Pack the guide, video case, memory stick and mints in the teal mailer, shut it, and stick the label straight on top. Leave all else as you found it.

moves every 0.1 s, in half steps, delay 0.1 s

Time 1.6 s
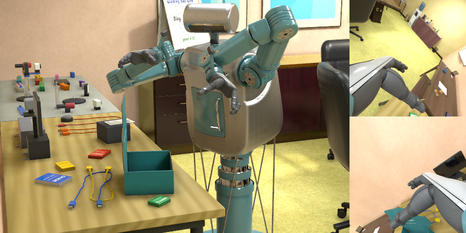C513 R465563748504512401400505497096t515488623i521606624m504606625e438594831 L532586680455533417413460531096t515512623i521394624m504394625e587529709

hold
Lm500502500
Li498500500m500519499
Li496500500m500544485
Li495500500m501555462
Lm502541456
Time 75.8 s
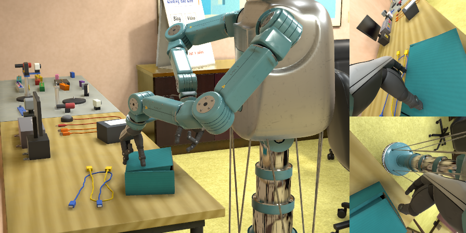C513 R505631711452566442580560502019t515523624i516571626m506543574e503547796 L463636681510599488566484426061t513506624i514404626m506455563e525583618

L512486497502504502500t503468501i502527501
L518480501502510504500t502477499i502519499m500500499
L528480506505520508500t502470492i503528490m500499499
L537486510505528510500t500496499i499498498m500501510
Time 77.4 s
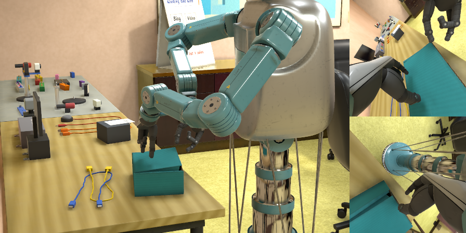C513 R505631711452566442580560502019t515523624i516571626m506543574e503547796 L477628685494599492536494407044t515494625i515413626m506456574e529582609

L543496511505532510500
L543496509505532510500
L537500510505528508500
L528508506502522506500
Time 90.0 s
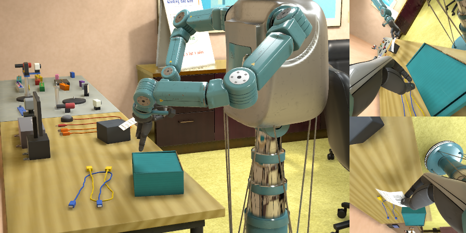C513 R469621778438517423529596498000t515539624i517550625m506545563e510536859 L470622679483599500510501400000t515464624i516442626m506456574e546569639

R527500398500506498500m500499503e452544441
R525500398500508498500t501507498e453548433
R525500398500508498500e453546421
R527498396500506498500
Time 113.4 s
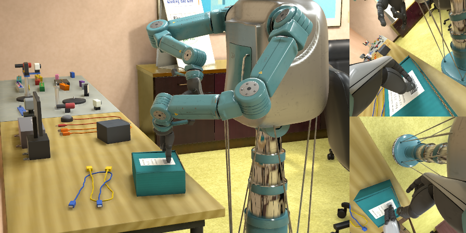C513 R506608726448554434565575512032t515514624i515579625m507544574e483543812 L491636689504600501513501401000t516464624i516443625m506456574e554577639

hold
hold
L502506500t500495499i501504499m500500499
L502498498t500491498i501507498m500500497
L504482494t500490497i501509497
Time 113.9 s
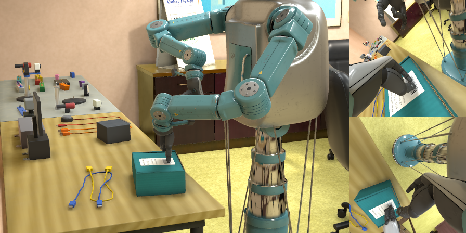C513 R506608726448554434565575512032t515514624i515579625m507544574e483543812 L492636689504600501513501401000t516463624i516445625m506456574e554577639

L503464488t500494498i501505498m500500497
L504456472t500504500i500496500m500500499
R500500500 L507454455t500520502i499480502m500500502
L514454437t500530502i499474502e519468461
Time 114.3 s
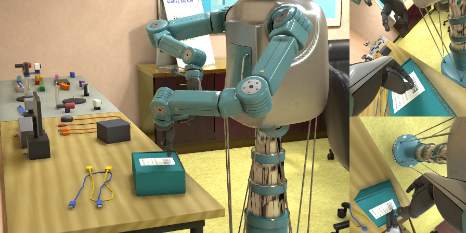C513 R506608726448554434565575512032t515514624i515579625m507544574e483543812 L492628685504600501513501401000t516461623i517446624m506456571e556574634

L517456425t500526501i499474501e523464458
L517458421m500500502
L517460421
L515464427
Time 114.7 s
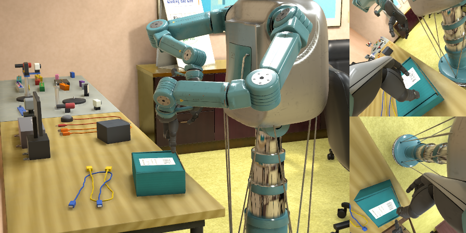C513 R506608726448554434565575512032t515514624i515579625m507544574e483543812 L496619669504600502513501401038t515489624i516417626m506456574e562567625

L512470439
L509478455
L506486472
hold
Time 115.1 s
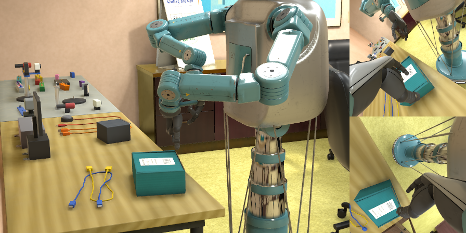C513 R506608726448554434565575512032t515514624i515579625m507544574e483543812 L498613657504600502513501401040t515491624i515416625m506456574e566563622

L500498498
hold
hold
hold
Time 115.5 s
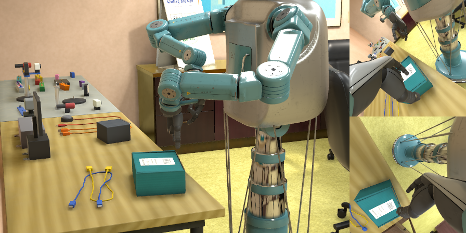C513 R506608726448554434565575512032t515514624i515579625m507544574e483543812 L498612656504600502513501401040t515491624i515416625m506456574e566563622

hold
hold
hold
hold
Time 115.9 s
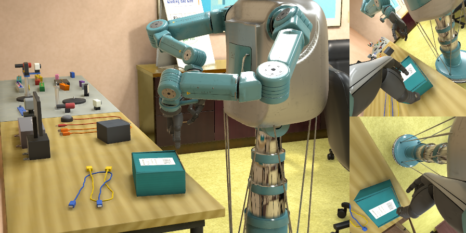C513 R506608726448554434565575512032t515514624i515579625m507544574e483543812 L498612656505600502513501401040t515491624i515416625m506456574e565563622

hold
hold
hold
hold
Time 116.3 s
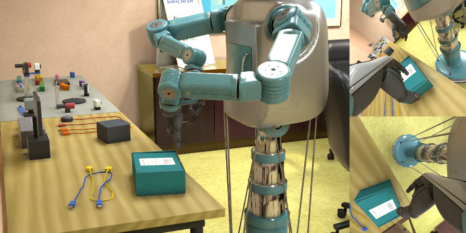C513 R506608726448554434565575512032t515514624i515579625m507544574e483543812 L498612656505600502513501401040t515491624i515416625m506456574e565563622

done
